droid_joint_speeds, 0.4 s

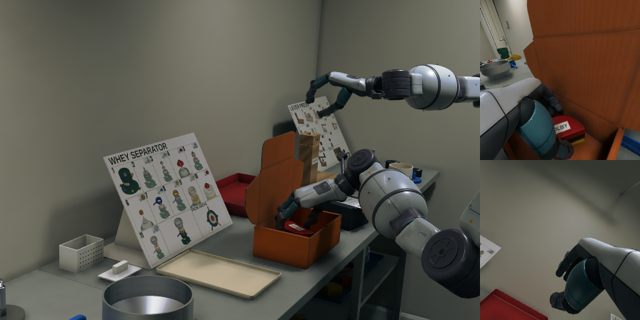R joints 68 60 -65 125 -3 -66 80, 739 -238 354, 67 -5 -74, 74 -6 67, 36, tips 21 30 154, 30 86 154, 6 86 154. L joints 37 23 -48 108 -14 -91 106, 682 79 66, 41 -19 -89, -60 -79 -11, 70, tips 22 -13 153, 30 -103 154, 5 -104 154. Torso joints 543. Base. Camera 165 1702 645, 38 -89 -23, -91 -40 5

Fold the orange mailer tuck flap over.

[0.00, 0.00, 0.00, 0.00, 0.00, 0.00, 0.00, 0.70, 0.000, 0.000, 0.000, 0.000, 0.000, 0.000, 0.000, 0.000, 0.000, 0.04, -0.01, 0.05, 0.10, 0.04, -0.12, -0.08, 0.41, 0.000, 0.000, 0.000, 0.000, 0.000, 0.000, 0.000, 0.000, 0.000, 0.000, 0.000, 0.000, 0.000]
